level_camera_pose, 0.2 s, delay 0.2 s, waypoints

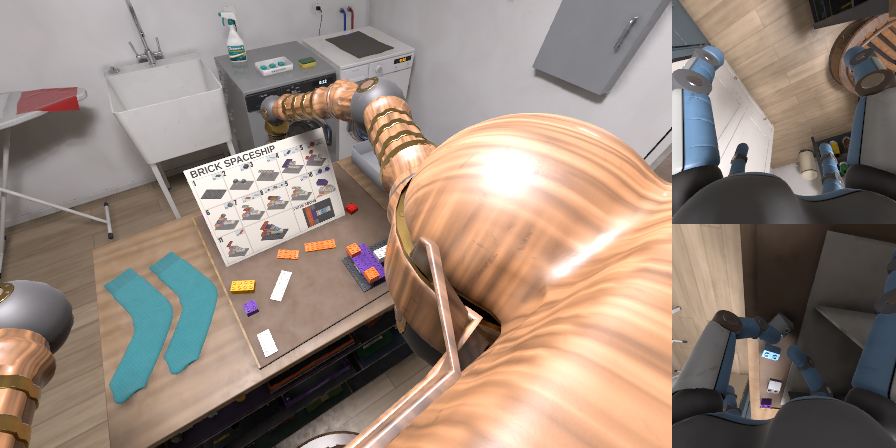R -189 752 861, -4 100 0, -10 0 -99, 20, tips 0 -20 163, 146 0 157, 0 20 163, -146 0 157. L -703 597 -109, 0 100 0, 65 0 76, 195, tips 0 110 179, 110 0 179, 0 -110 179, -110 0 179. Base. Head -50 48. Camera 1664, 0 75 66, 100 0 0
R453688465496600500490500401020t500500500i500500500m500500500r500500500 L324649223500600500565500576195t500500500i500500500m500500500r500500500 B500500500 E500500

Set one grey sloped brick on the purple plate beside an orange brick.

R453693466496600500496500400020i499500501m500500499r501500501
